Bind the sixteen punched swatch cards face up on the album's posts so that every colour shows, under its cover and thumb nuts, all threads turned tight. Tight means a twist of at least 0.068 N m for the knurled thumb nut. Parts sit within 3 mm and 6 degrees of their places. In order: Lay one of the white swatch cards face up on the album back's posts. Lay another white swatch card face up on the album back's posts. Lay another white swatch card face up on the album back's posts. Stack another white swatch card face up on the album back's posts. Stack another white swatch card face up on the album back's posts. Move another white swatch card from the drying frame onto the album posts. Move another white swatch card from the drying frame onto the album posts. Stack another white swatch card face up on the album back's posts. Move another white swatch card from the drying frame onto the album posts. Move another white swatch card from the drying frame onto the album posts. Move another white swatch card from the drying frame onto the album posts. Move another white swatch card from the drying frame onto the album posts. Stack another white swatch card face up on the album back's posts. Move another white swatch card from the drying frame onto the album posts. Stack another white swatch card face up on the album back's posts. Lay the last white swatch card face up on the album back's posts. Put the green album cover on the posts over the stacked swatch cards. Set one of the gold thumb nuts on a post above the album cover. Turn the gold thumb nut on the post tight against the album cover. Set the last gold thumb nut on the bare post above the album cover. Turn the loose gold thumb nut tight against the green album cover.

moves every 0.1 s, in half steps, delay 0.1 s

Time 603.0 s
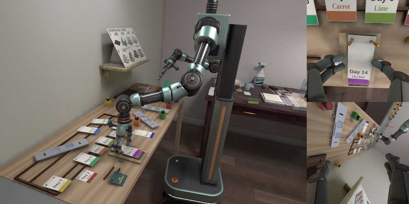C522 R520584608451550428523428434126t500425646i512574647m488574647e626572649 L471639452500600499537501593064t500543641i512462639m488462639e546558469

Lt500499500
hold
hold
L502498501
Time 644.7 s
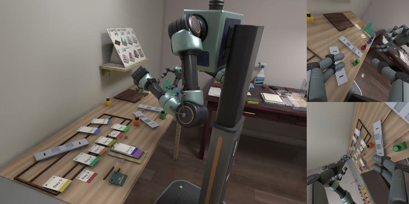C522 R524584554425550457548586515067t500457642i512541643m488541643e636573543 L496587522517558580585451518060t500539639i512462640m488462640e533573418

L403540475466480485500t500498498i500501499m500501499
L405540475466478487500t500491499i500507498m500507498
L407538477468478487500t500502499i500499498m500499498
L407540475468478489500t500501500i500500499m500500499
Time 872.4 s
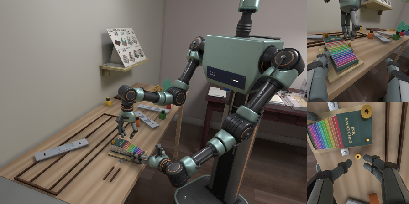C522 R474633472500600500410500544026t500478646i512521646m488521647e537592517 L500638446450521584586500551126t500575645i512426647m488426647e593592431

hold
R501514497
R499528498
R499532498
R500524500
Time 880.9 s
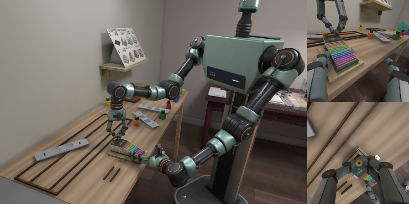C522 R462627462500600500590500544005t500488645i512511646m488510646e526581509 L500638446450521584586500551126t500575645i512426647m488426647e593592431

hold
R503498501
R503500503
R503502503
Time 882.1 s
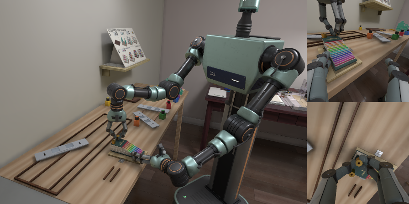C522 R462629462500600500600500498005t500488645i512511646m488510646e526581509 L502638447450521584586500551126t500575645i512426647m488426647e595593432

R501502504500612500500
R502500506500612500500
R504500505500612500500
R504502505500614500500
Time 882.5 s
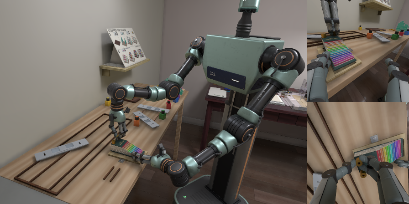C522 R463629463500600500568500426005t500488645i512511646m488510646e526581510 L502638447450521584586500551126t500575645i512426647m488426647e595593432

R503502503500610500500
R503500503500610500500
R505500502500610500500
R505502502499608498500
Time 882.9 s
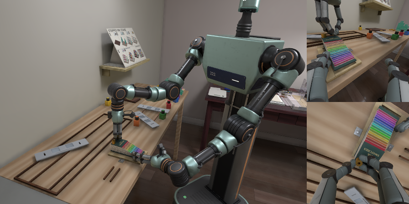C522 R463629463500600500495500400005t500488645i512511646m488510646e527582510 L502638447450521584586500551126t500575645i512426647m488426647e595593432

R505500502499610498500
R505500502500612500500
R504502500500610500500
R504502500500612500500
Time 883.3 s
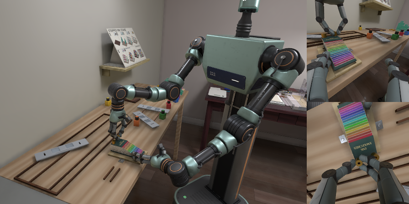C522 R463629463500600500426500433005t500488645i512511646m488510646e527582510 L502638447450521584586500551126t500575645i512426647m488426647e595593432

R504500500500612500500
R504500499500612500500
R504502499500612500500
R504502499500612500500
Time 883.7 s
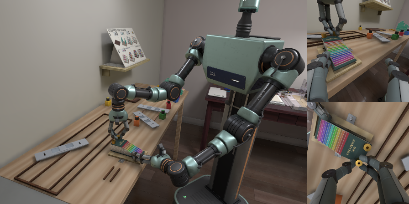C522 R464629463500600500400500505005t500488645i512511646m488510646e527582510 L502638447450521584586500551126t500575645i512426647m488426647e595593432

R503500497500612500500
R501500497499610498500
R501502497499612498500
R500500500500612500500
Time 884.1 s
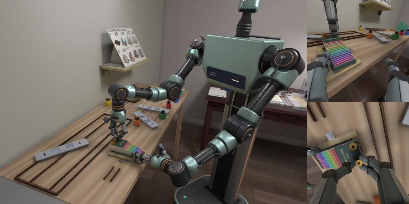C522 R464629462500600500434500575005t500488645i512511646m488510646e527582509 L502638447450521584586500551126t500575645i512426647m488426647e595593432

R500500500500610500500
R500502500500610500500
R498500501500610500500
R498500501500610500500
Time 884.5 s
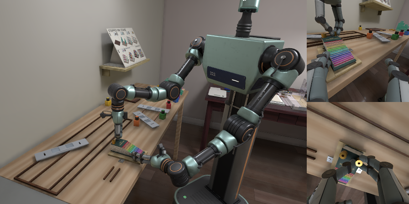C522 R463629462500600500506500600005t500488645i512511646m488510646e527581509 L502638447450521584586500551126t500575645i512426647m488426647e595593432

R498502501500612500500
R498500501500606500500
R499500503500568500500
R501500502500526500500
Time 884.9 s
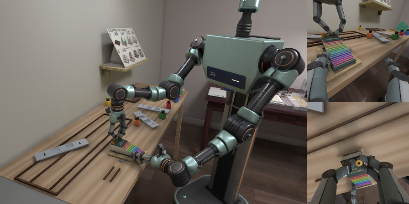C522 R463629462500600500567500574005t500488645i512511646m488510646e526581509 L502638447450521584586500551126t500575645i512426647m488426647e595593432

hold
hold
R498498501500494500500t500507498i500495499m500494498
R497496499500484500500t500502499i500498499m500498499
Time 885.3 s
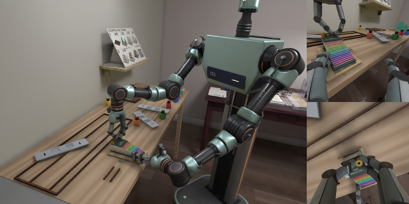C522 R463629462500600500568500573005t500488645i512511646m488510646e526581509 L502638447450521584586500551126t500575645i512426647m488426647e595593432

R497496499500448500500t500499500i500501500m500501500
R502496499500412500500t500498500i500502500m500502500
R504496499500392500500t500497500i500503500m500503500
R504498500498390501500
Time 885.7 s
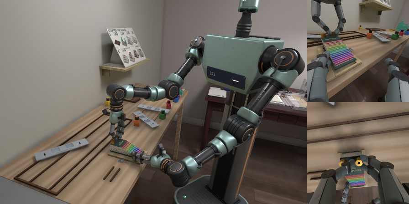C522 R462628461500600500522500598011t500485646i512514646m488512646e526580509 L502638447450521584586500551126t500575645i512426647m488426647e595593432

R503498501498392501500
R503498503501390502500
R505496502501388502500m500502500
R505498502500390500500t500499500
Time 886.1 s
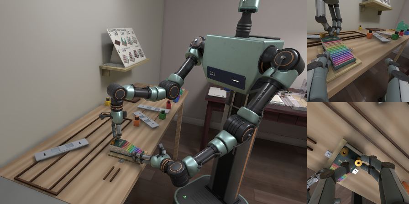C522 R463628462500600500446500584013t500484645i512515646m488514646e526581509 L502638447450521584586500551126t500575645i512426647m488426647e595593432

R503498503500390500500i500501500m500502500
R503498503500390500500
R504498505500390500500
R504498505500390500500
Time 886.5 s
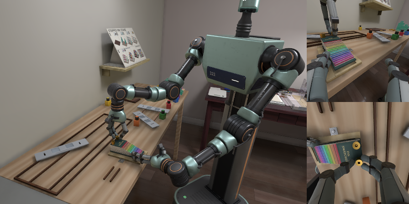C522 R463628462500600500402500522015t500483645i512516646m488515646e527581509 L502638447450521584586500551126t500575645i512426647m488426647e595593432

R501498504500392500500
R501498502500388500500
R499498503500390500500
R500498504500390500500
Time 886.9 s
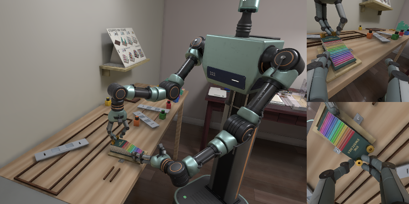C522 R463629462500600500416500446016t500483645i512516646m488516646e527581509 L502638447450521584586500551126t500575645i512426647m488426647e595593432

R501496504500390500500
R501498502500390500500
R501498502500390500500
R499498503500390500500
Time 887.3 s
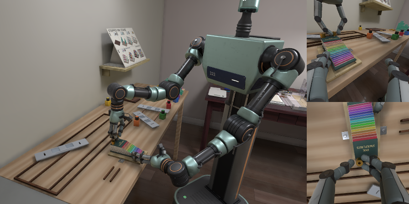C522 R463628463500600500479500402016t500483645i512516646m488516646e526581510 L502638447450521584586500551126t500575645i512426647m488426647e595593432

R500498500500390500500
R500498500500390500500
R500498500500388500500
R500496500500390500500
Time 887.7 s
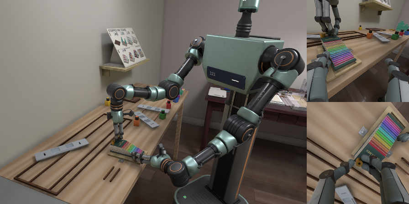C522 R462629463500600500562500422016t500483645i512516646m488516646e526581510 L502638447450521584586500551126t500575645i512426647m488426647e595593432

R500496500500388500500
R500498500500390500500
R502498499500392500500
R501498497498392501500t500504500i500497500m500497500
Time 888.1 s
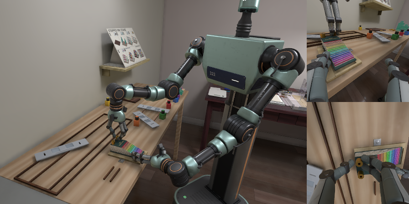C522 R462629462500600501598500479016t500483645i512516646m488516646e525580509 L502638447450521584586500551126t500575645i512426647m488426647e595593432

R501498497498390501500t500505500i500496500m500496500
R502498499500396500500t500505500i500496500m500496500
R503496501501438502500t500505500i500496500m500496500
R503496501500482500500t500500499i500495500m500501500
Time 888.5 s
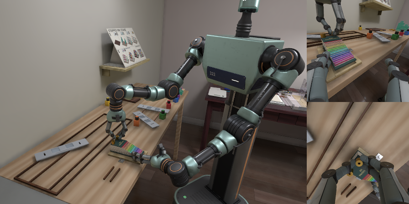C522 R462628462500600500590500543008t500487646i512513647m488513647e525580509 L502638447450521584586500551126t500575645i512426647m488426647e595593432

R503498501500514500500t500503498i500498499m500498499
R503498501500532500500t500508497i500496498m500495498
R503498503500564500500t500509497m500494498
R501498504500596500500i500496498
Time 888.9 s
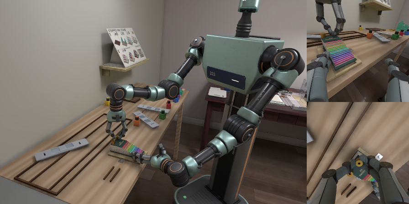C522 R462628462500600500598500521006t500489645i512512646m488512646e525580509 L502638447450521584586500551126t500575645i512426647m488426647e595593432

R501498504500612500500i500495498m500494498
R501498504500618500500i500494498m500493498
R503498503500618500500t500508496m500492497
R503498503501616502500t500509496i500493497
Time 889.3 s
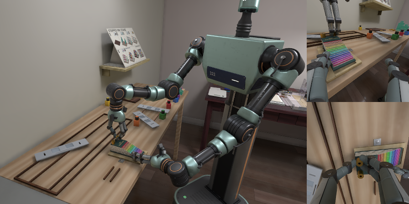C522 R462629462500600500583500444006t500489645i512512646m488512646e525580509 L502638447450521584586500551126t500575645i512426647m488426647e595593432

R505498502500618500500t500510496m500492497
R505498502500614500500
R505498502500616500500
R505498502500616500500
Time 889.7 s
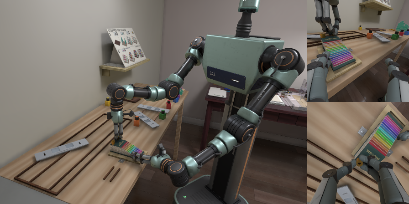C522 R462629463500600500514500401005t500489645i512511646m488512646e526581510 L502638447450521584586500551126t500575645i512426647m488426647e595593432

R504498500500618500500
R504498500500618500500
R504496500500618500500
R504498500500614500500
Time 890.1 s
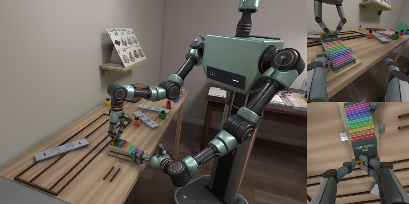C522 R463629463500600500436500423005t500489645i512511646m488512646e526581510 L502638447450521584586500551126t500575645i512426647m488426647e595593432

R504498499500616500500
R504498499500616500500
R502496499500616500500
R502498499500618500500
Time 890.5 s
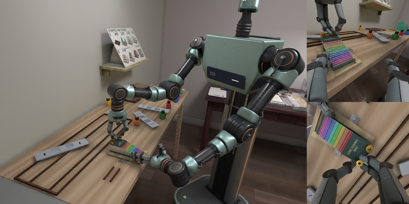C522 R463629462500600500400500496005t500489645i512511646m488512646e527581509 L502638447450521584586500551126t500575645i512426647m488426647e595593432

R501498497500616500500
R501498497500618500500
R502496499500616500500
R500498500500618500500
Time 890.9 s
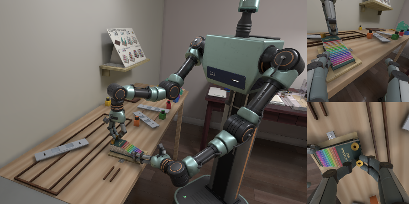C522 R463629462500600500429500570005t500489645i512511646m488512646e526581509 L502638447450521584586500551126t500575645i512426647m488426647e595593432

R500498500501618502500
R498496501501616502500
R500496500500616500500
R499498503500614500500
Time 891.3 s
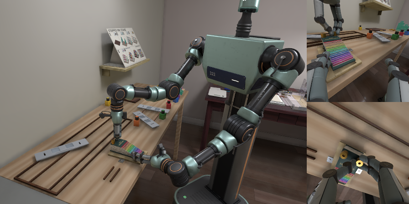C522 R462629461500600500515500599005t500489645i512511646m488512646e526580509 L502638447450521584586500551126t500575645i512426647m488426647e595593432

R499498503500616500500
R499498503500608500500
R501496502500572500500
hold
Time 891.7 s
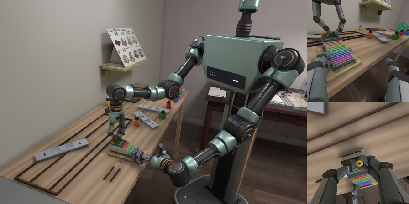C522 R462629462500600500568500573005t500489645i512511646m488512646e525580509 L502638447450521584586500551126t500575645i512426647m488426647e595593432

hold
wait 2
R505498502501496502500t500507497i500495498m500493497
R506498504501486502500t500502499i500498499m500498499
R505498502500450500500t500499500i500501500m500501500
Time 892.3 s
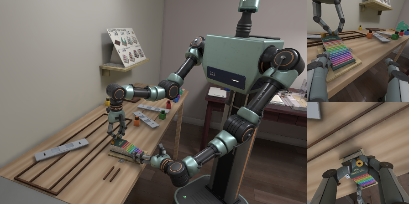C522 R462629462500600501568500573006t500489645i512512646m488512646e526581509 L502638447450521584586500551126t500575645i512426647m488426647e595593432

R504496500500412500500t500498500i500502500m500502500
R504498500500392500500t500497500i500503500m500503500
R505498502500388500500i500503500m500503500
R505498502500388500500t500498500m500503500
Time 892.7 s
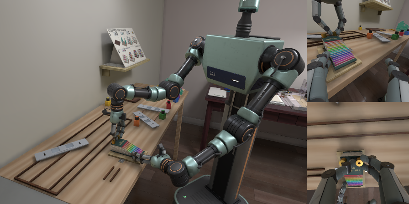C522 R463629462500600500514500599012t500486646i512515646m488514646e527581509 L502638447450521584586500551126t500575645i512426647m488426647e595593432

R505498502500390500500i500499500m500501500
R505498502500390500500t500498500i500499500
R503498503500390500500i500500501
R503498503500390500500i500501500
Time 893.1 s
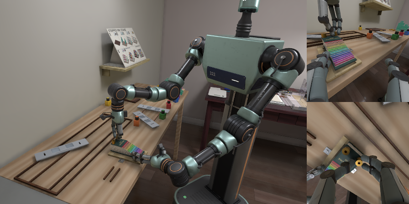C522 R463629462500600500439500580015t500484646i512515646m488516646e527582509 L502638447450521584586500551126t500575645i512426647m488426647e595593432

R503498503500392500500
R503498503500390500500
R501496504500388500500
R501496504500390500500
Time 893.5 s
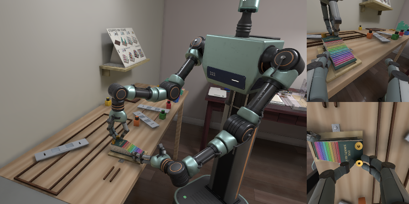C522 R464629462500600500401500513016t500483646i512516646m488516646e527582510 L502638447450521584586500551126t500575645i512426647m488426647e595593432

R501498504500390500500
R501498504500390500500
R501498504500388500500
R501498502500388500500
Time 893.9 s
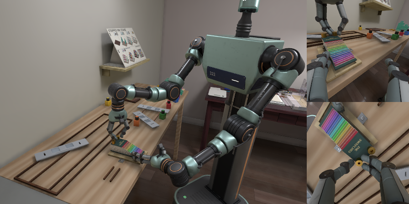C522 R463629463500600500420500439016t500483646i512516646m488516646e527582510 L502638447450521584586500551126t500575645i512426647m488426647e595593432

R499498503500388500500
R499498503500390500500
R499498503500388500500
R500498500500390500500
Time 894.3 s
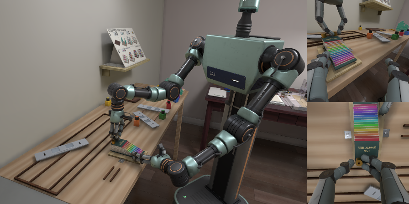C522 R463629463500600500487500401016t500483646i512516646m488516646e527582510 L502638447450521584586500551126t500575645i512426647m488426647e595593432

R500496500500388500500
R500496500500392500500
R500498500500390500500
R500498500500388500500
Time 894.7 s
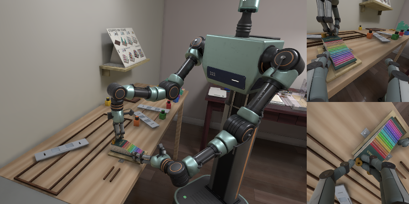C522 R462628463500600500569500428016t500483646i512516646m488516646e526581510 L502638447450521584586500551126t500575645i512426647m488426647e595593432

R502498499500390500500
R502498499500390500500
R502498499500388500500t500505500i500496500m500496500
R502498499500390500500
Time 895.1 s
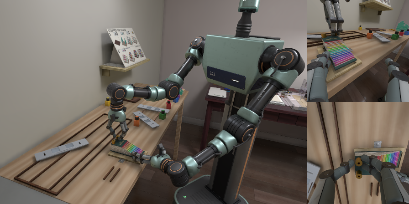C522 R462629463500600500599500487016t500483646i512516646m488516646e526581509 L502638447450521584586500551126t500575645i512426647m488426647e595593432

R503498497498396501500t500505500i500496500m500496500
R504498499498438501500t500506500i500495500m500495500
R503498501500482500500t500502499i500499500m500499500
R503498501500514500500t500505497i500496498m500497498
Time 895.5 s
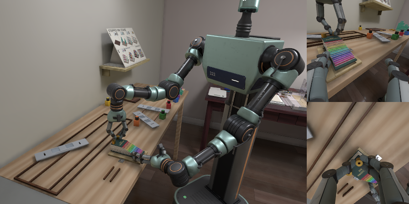C522 R462629462500600500590500543007t500488646i512512647m488512647e526581509 L502638447450521584586500551126t500575645i512426647m488426647e595593432

R501498502500532500500t500509495i500494497m500494497
R501498504500564500500t500511495i500492497m500493497
R501496504501596502500
R503498503501614502500m500493497
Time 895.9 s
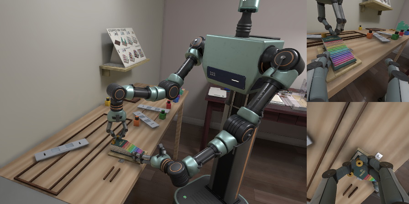C522 R462629462500600500599500512006t500489645i512511646m488512646e526581509 L502638447450521584586500551126t500575645i512426647m488426647e595593432

R503498503500618500500
R503498503500618500500
R503498503500616500500
R503498503500616500500
